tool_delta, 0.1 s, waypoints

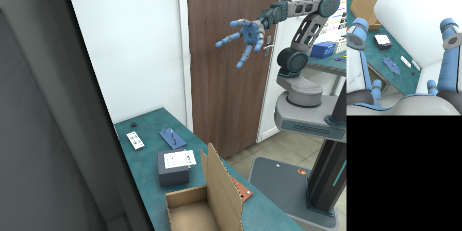R 247 201 835, -73 30 -61, -64 2 77, 160, tips 0 -93 158, 93 0 158, 0 93 158, -93 0 158. Base. Camera 1405, -5 52 85, 100 9 0

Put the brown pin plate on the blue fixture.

R500501501499500500500m500500500 B627519677
